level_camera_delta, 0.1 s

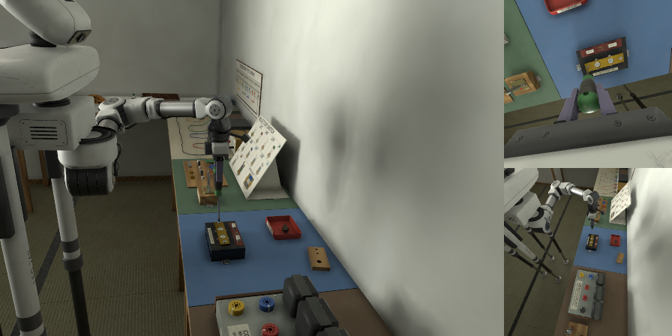R -77 480 1129, 2 100 0, 19 0 -98, 31. Base. Camera 709, 2 37 93, 100 -7 0

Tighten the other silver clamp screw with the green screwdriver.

R499502501500558501491
